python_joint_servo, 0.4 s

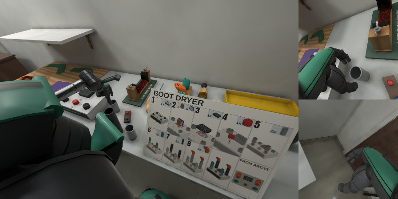R joints 90 93 -76 128 -120 82 -109, 437 -397 234, -1 1 -100, 82 -57 -1, 68, tips 15 5 124, 23 88 126, 6 88 125, -10 40 66, -21 39 60. L joints 118 135 -116 125 41 -69 61, 264 593 109, 0 -1 -100, -49 -87 1, 61, tips 15 -9 124, 24 -85 125, 7 -85 125, -10 -40 66, -21 -39 60. Torso joints 238. Base. Head 46 38. Camera 117 62 534, 46 57 -68, 71 -69 -9
right.servo_j([1.573, 1.629, -1.329, 2.239, -2.095, 1.436, -1.898])
right.gripper.move(0.068)
right.move_thumb(0.015, 0.005, 0.124)
right.move_index(0.023, 0.088, 0.126)
right.move_middle(0.006, 0.088, 0.125)
right.move_ring(-0.010, 0.040, 0.066)
right.move_little(-0.021, 0.039, 0.060)
left.servo_j([2.054, 2.354, -2.022, 2.185, 0.716, -1.200, 1.059])
left.gripper.move(0.061)
left.move_thumb(0.015, -0.009, 0.124)
left.move_index(0.024, -0.085, 0.125)
left.move_middle(0.007, -0.085, 0.125)
left.move_ring(-0.010, -0.040, 0.066)
left.move_little(-0.021, -0.039, 0.060)
torso.move(0.238)
base.move(0.000, 0.000, 0.000)
head.move(0.803, 0.665)

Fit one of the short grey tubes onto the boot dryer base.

right.servo_j([1.571, 1.629, -1.330, 2.239, -2.097, 1.434, -1.898])
right.move_index(0.023, 0.089, 0.126)
left.servo_j([2.002, 2.301, -2.130, 2.140, 0.631, -1.091, 1.178])
left.gripper.move(0.045)
left.move_thumb(0.015, -0.016, 0.124)
left.move_index(0.024, -0.076, 0.125)
left.move_middle(0.007, -0.076, 0.125)
left.move_little(-0.021, -0.039, 0.059)
head.move(0.802, 0.664)
